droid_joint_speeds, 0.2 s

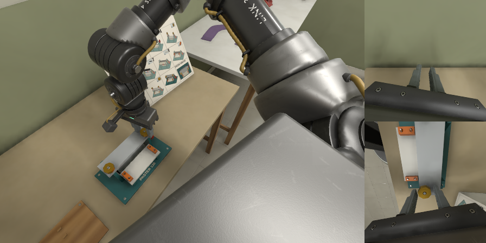R joints 114 12 -119 123 -58 8 -103, 420 -111 925, 0 -1 -100, 87 49 0, 41. L joints 110 65 -122 117 -35 -42 -50, 616 422 990, 81 7 -58, 9 -100 0, 21. Torso joints 704. Base. Camera 109 -43 1390, 47 -35 -81, -59 -80 0

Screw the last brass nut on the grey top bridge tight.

[0.09, -0.05, -0.10, 0.03, 0.12, -0.01, -1.93, 0.63, 0.00, 0.01, 0.00, 0.00, 0.00, 0.00, 0.00, 0.81, -0.001, 0.000, 0.000, 0.00]
